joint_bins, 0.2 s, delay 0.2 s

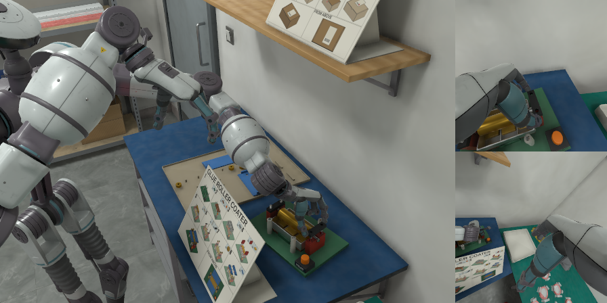R joints 105 38 -60 109 70 -106 61, 637 -106 645, 0 0 -100, 100 0 0, 119, tips 21 -14 152, 30 130 154, 6 130 155. L joints 83 33 -96 75 36 -68 127, 891 218 122, 33 -19 -93, -51 -86 0, 48, tips 22 -12 154, 21 -104 155, 9 -56 79. Torso joints 560. Base. Camera 1058 -808 1118, -34 76 -56, 92 38 -6

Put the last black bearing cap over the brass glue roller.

128 128 128 128 128 128 128 255 128 128 128 128 128 128 128 128 128 127 127 128 127 127 129 128 70 128 128 128 128 128 128 128 128 128 128 128 128 128
